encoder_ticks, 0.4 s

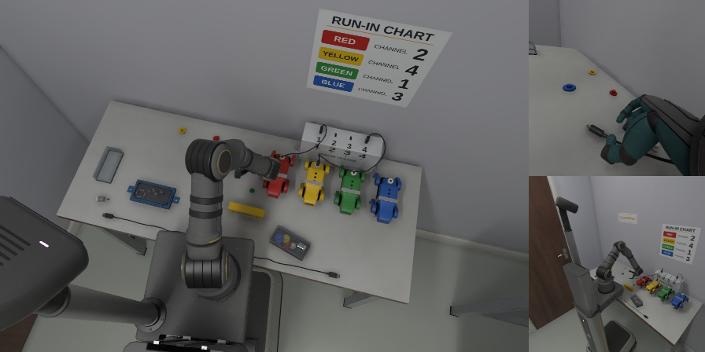R joints -6 49 -28 116 -79 -58 72, 454 0 37, -13 43 -89, 95 30 0, 13, tips 14 21 91, 14 58 91, 5 37 62. Torso joints 591. Base. Camera -77 -158 1245, 38 4 -92, 10 -100 0
1984,2600,1728,3367,1149,1386,2864,13,14,21,91,14,58,91,5,37,62,591,0,0,2048

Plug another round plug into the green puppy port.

1972,2634,1772,3390,1260,1420,2807,14,14,21,90,14,58,91,5,37,62,591,0,0,2048
